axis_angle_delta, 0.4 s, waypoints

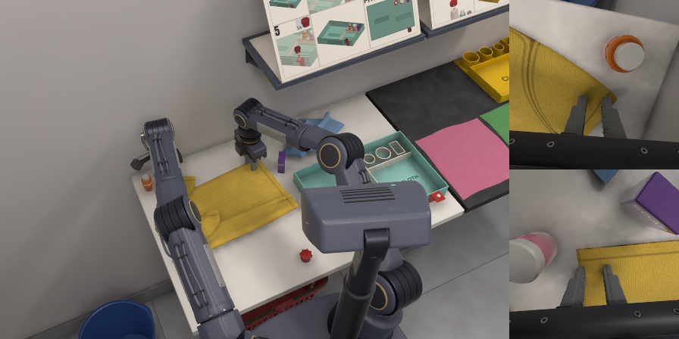R 638 -100 14, 0 0 -100, -99 -13 0, 22. L 684 148 15, 1 0 -100, 100 8 1, 19. Base. Camera -294 292 1274, 57 -24 -79, -42 -91 -2

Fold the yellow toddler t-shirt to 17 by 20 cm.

right position: -0.5 -0.1 -0.2; rotation: -0.16 0.86 -0.48 0.1; gripper: 0.6
left position: -0.4 -0.1 -0.2; rotation: 0.66 0.75 0.00 0.5; gripper: 0.5
base: 0.0 0.0 0.0
